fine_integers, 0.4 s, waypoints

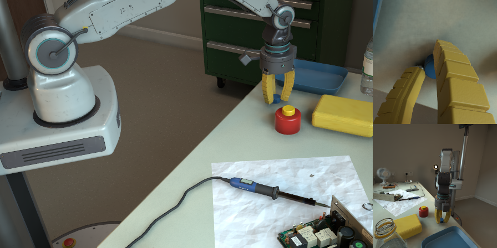R 601 107 12, -1 0 -100, 0 -100 0, 26. Camera 203 -929 701, 11 82 -57, 98 -19 -9
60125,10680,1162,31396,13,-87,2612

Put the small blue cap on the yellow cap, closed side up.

59675,6421,7562,31390,11,-65,2106
